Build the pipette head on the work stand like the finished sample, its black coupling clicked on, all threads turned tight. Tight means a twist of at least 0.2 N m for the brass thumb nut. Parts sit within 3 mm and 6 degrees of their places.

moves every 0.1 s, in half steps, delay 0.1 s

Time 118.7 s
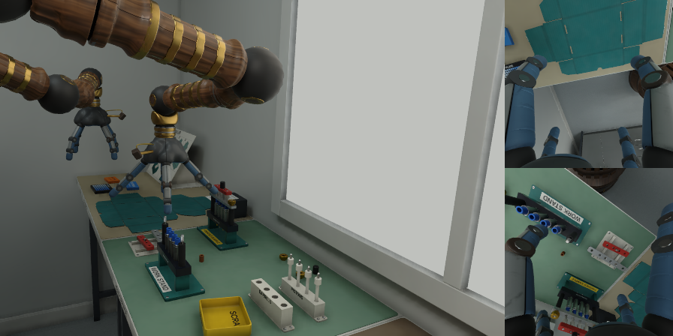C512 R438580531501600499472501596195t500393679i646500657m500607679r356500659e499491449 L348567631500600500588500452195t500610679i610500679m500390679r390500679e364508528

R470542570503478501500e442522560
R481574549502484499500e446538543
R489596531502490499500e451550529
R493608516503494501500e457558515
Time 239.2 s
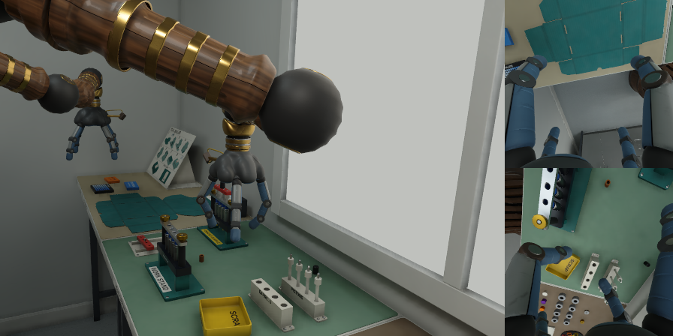C512 R494579480500600500600500506070t500449679i646500657m500538679r354500657e515504377 L348567631500600500588500452195t500610679i610500679m500390679r390500679e364508528

R524498501499484498500t500512500m500487500
R524500501500484500500t500512500m500492500e507484506
R524500501502482499500t500512500m500493499
R523500499502482499500t500512500
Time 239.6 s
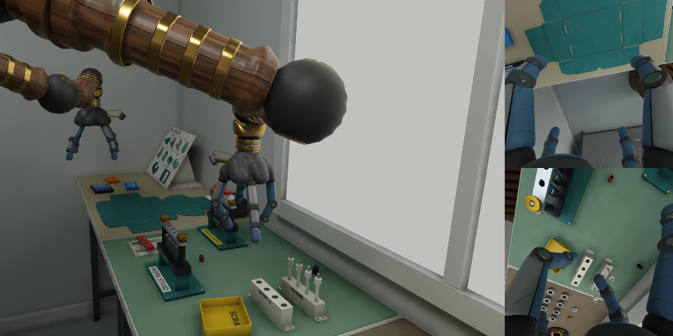C512 R500580481500600500598500518046t500462679i646500657m500527679r354500657e516501378 L348567631500600500588500452195t500610679i610500679m500390679r390500679e364508528

R523500499500484500500t500513500
R523500499500484500500t500502499i499500501m500494498r501500501
R522502502499482498500t500500499i501500500m500499500r500499500
R524502501499484498500t500502499m500499499r500499500
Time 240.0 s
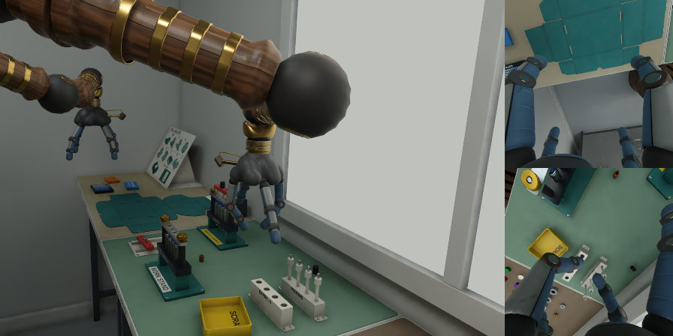C512 R506580481500600500595500531031t500472679i645500658m500522678r354500658e516499377 L348567631500600500588500452195t500610679i610500679m500390679r390500679e364508528

R524502501500484500500t500509498i497500503m500494497r503500503
R523504499500484500500t500513495i493500506m500486493r508500506
R522504500502482499500t500498501i497500502m500503502r501501501
R524504501502482499500t500496503i502500498r497500497e505488511
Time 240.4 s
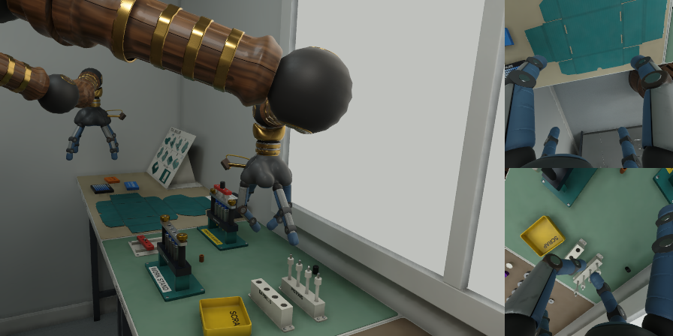C512 R511582481500600500590500543013t500482675i642500661m500514674r359500662e517498377 L348567631500600500588500452195t500610679i610500679m500390679r390500679e364508528

R524504501499484498500m500509505
R524506501499484498500
R522508502500484500500r499500499
R523510499500482500500i501500499
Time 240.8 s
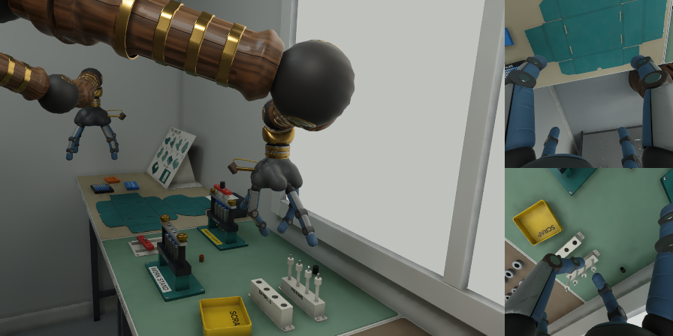C512 R517583482500600500584500554028t500476679i645500658m500523679r354500657e518495378 L348567631500600500588500452195t500610679i610500679m500390679r390500679e364508528

R523510499500482500500
R523514499502484499500
R522518502502484499500
R522520502499484498500
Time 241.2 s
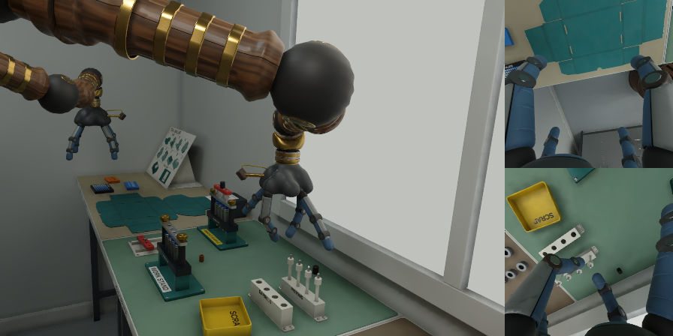C512 R523587482500600500576500565028t500476679i646500657m500523679r354500657e518496379 L348567631500600500588500452195t500610679i610500679m500390679r390500679e364508528

R522522500499486498500
R515522500500488500500
R508522499500492500500
R504522498501496497500e499506513
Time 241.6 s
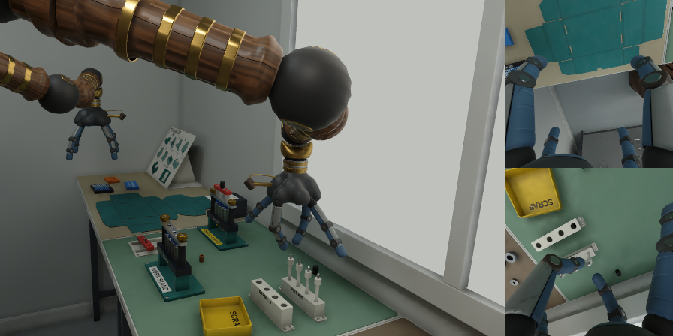C512 R528592483500600500569501573028t500476679i646500657m500523679r354500657e517497381 L348567631500600500588500452195t500610679i610500679m500390679r390500679e364508528

R501520497501498497500
R500512500500498500500
R497506499
hold
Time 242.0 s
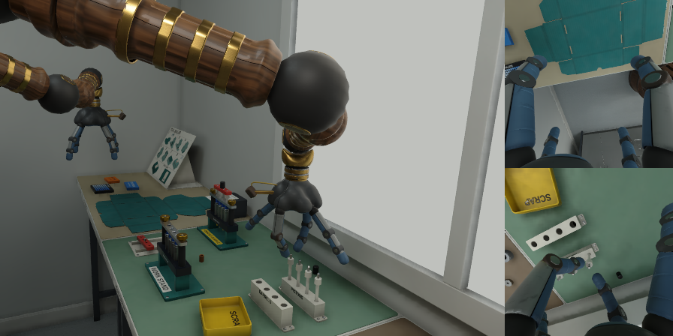C512 R529596482500600500567500574028t500476679i646500657m500523679r354500657e517498382 L348567631500600500588500452195t500610679i610500679m500390679r390500679e364508528

R497498499
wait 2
R497510499
R497524499t500504500m500496500
R496528500t500506500m500494500
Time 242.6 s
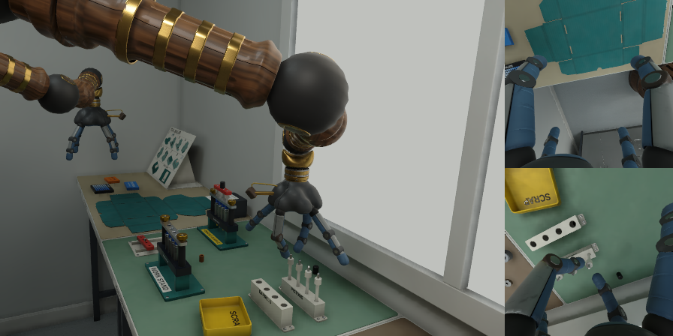C512 R529598482500600500567500574028t500476679i646500657m500523679r354500657e517499382 L348567631500600500588500452195t500610679i610500679m500390679r390500679e364508528

R496526500t500506499
R497516499t500506499m500494499
Rt500506499m500494499
Rt500505500m500494499
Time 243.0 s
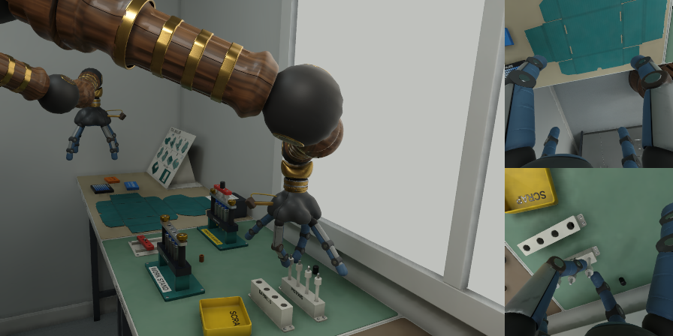C512 R529604482500600500567500574016t500482679i646500657m500518679r354500657e515503383 L348567631500600500588500452195t500610679i610500679m500390679r390500679e364508528

Rt500503498i499500501m500493496r501500501
Rt500512492i495500505m500480487r505500505
R497494499t500521485i492500506m500469477r508500506
R497472499t500523484i492500506m500467476r508500506
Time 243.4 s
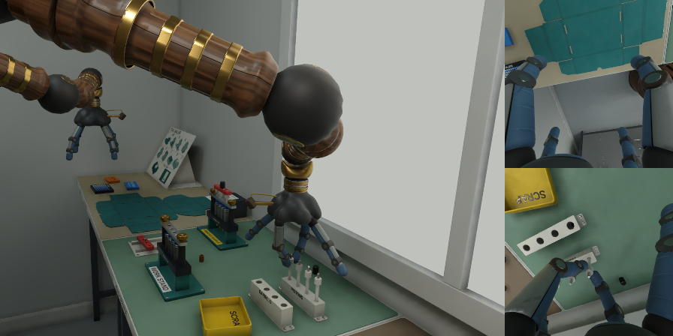C512 R529603482500600500567500574011t500484679i645500658m500515678r355500658e515503383 L348567631500600500588500452195t500610679i610500679m500390679r390500679e364508528

R496446500i492500506r508500506e509472501
R488422503i492500506r508500506e513460499
R476408503i492500505r508500505e513456501
R453412511500500500500i492500505r508500505e511462506
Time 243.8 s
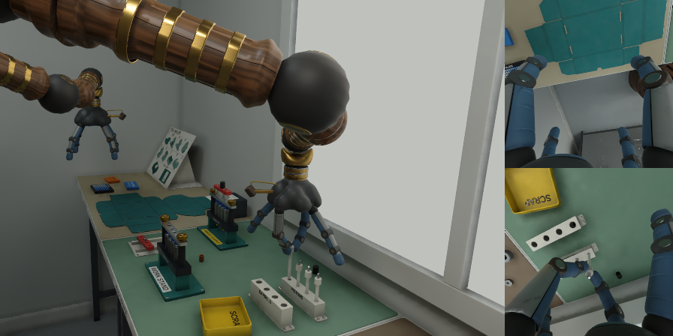C512 R527591483500600500567500574009t500486678i633500667m500514678r367500667e518494380 L348567631500600500588500452195t500610679i610500679m500390679r390500679e364508528

R431424517i492500505r508500505e509470516
R412440523i492500505r508500505e506482530
R404454524i491500505r509500505e504490535
R398464526i492500504r508500504e502496542
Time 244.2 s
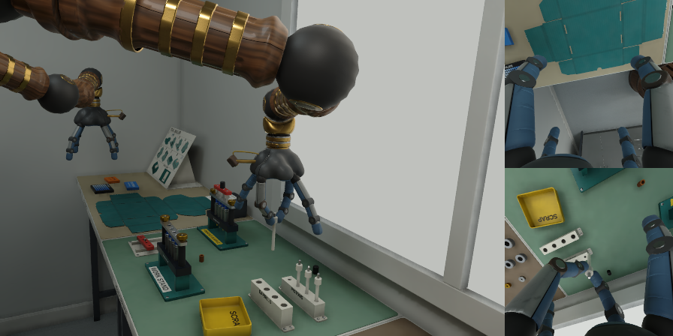C512 R515576486501600500567499574009t500486677i625500672m500514678r375500672e519490382 L348567631500600500588500452195t500610679i610500679m500390679r390500679e363507528

R398470526e501498549
R397476527i496500502r504500502e498504555
R397480527e495510558
R394484526e493510563
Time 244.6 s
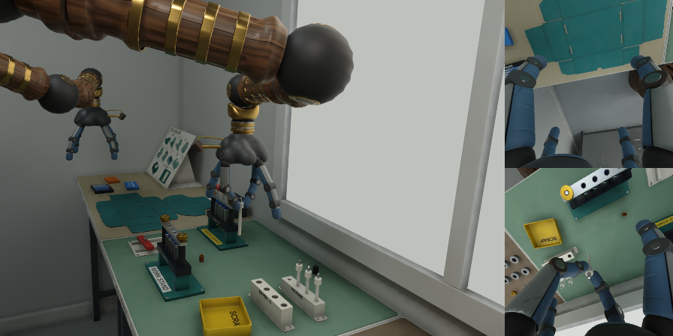C512 R490569492501600500567499574009t500486677i617500677m500514678r383500677e519489394 L348567631500600500588500452195t500610679i610500679m500390679r390500679e364508528

R394484526e491508568
R394486526e487510574
R395486528e484510578
R395490528e480512579
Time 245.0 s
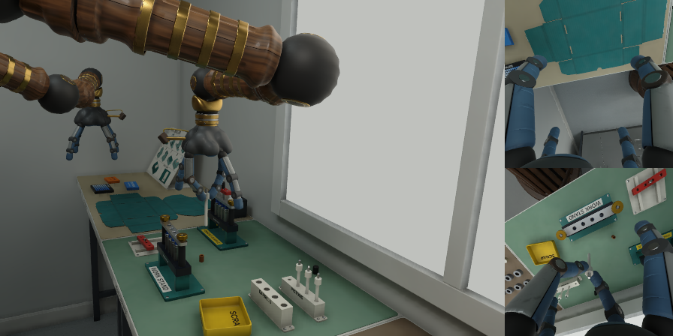C512 R470567497501600500567499574009t500486677i616500677m500514678r384500677e517490405 L348567631500600500588500452195t500610679i610500679m500390679r390500679e364508528

R401494523e477514576
R425502518e478516558
R453510511e485514536
R477510503
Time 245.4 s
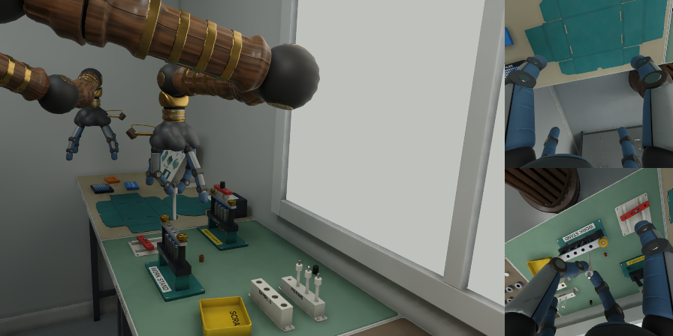C512 R450566503501600500567500574009t500486677i616500677m500514678r384500677e513493420 L348567631500600500588500452195t500610679i610500679m500390679r390500679e364508528

R493504499
hold
hold
hold
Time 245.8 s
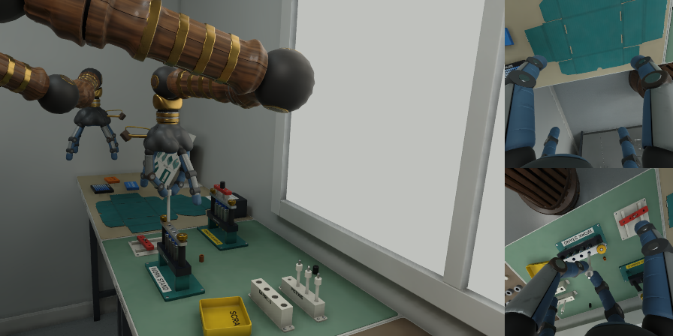C512 R447568503500600500567500574009t500486677i616500677m500514678r384500677e512494422 L348567631500600500588500452195t500610679i610500679m500390679r390500679e364508528

R497508499
R497518499
R499524498
R499524498
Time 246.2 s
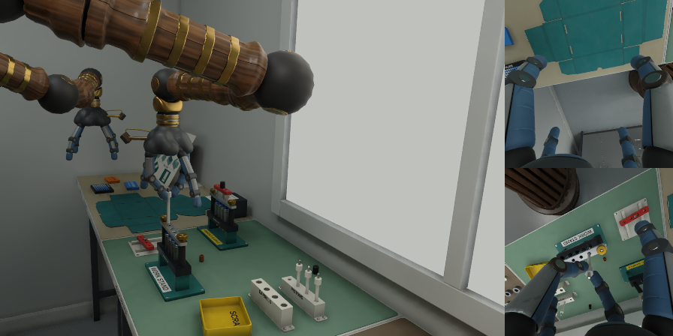C512 R447570503500600500567500574009t500486677i616500677m500514678r384500677e512495422 L348567631500600500588500452195t500610679i610500679m500390679r390500679e364508528

R499528498
R497532499
R497536497
R498542496
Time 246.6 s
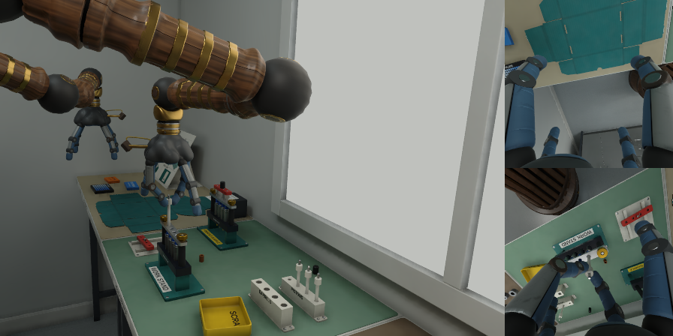C512 R447575504500600500567500574009t500486677i616500677m500514678r384500677e511498421 L348567631500600500588500452195t500610679i610500679m500390679r390500679e364507528

R501544497e494518500
R499544498e494518500
R498544496e492520501
R498542496e492520501
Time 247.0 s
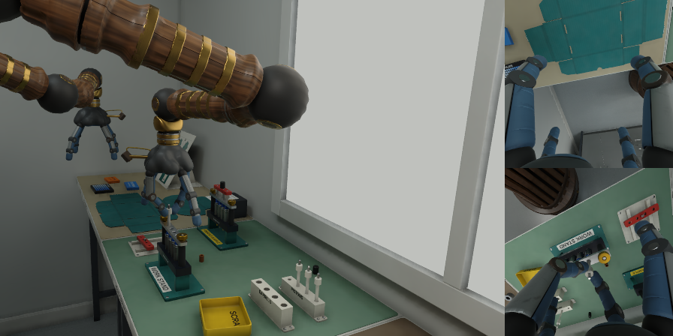C512 R447582504500600500567500574009t500486677i616500677m500514678r384500677e510502421 L348567631500600500588500452195t500610679i610500679m500390679r390500679e363507528

R498528496
hold
hold
R498506496t500516490m500475483
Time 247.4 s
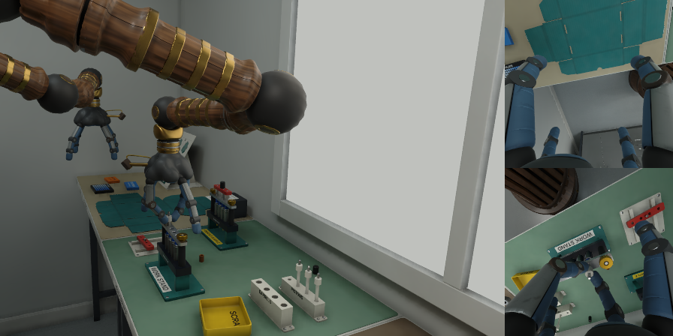C512 R447586504500600500567500574009t500486677i616500677m500514678r384500677e509504421 L348567631500600500588500452195t500610679i610500679m500390679r390500679e364508528

R498500496t500506497m500491495
Rt500499500m500501500
Rt500499500
Rt500498500m500501500
R497496497t500498500m500501500
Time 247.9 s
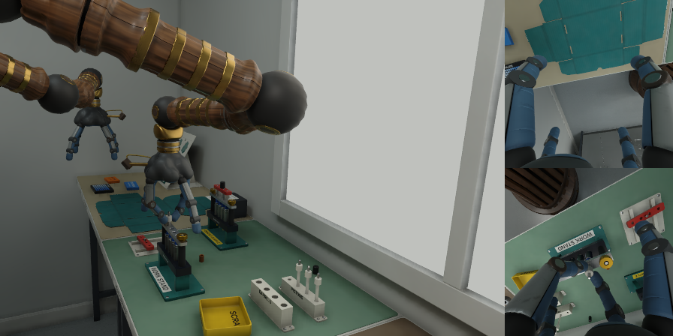C512 R447586504500600500567500574013t500484678i616500677m500516678r384500677e509504421 L348567631500600500588500452195t500610679i610500679m500390679r390500679e364508528

R499478498t500498499m500502499
R505460496
R528456489t500496500i511500494m500505500r489500494
R552464479t500496501i517500491m500505501r483500491e522470463
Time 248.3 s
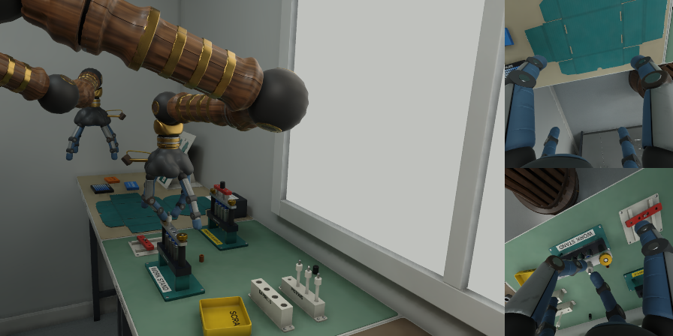C512 R448582503500600500567500574016t500482677i616500677m500518677r384500677e510502420 L348567631500600500588500452195t500610679i610500679m500390679r390500679e364508528

R574480470t500496501i520500488m500505501r480500488e525472445
R592494465t500497501i516500489r484500489e522482433
R598506465t500498501i513500490r487500490e519486430
R596512465i510500492r490500492e513490436
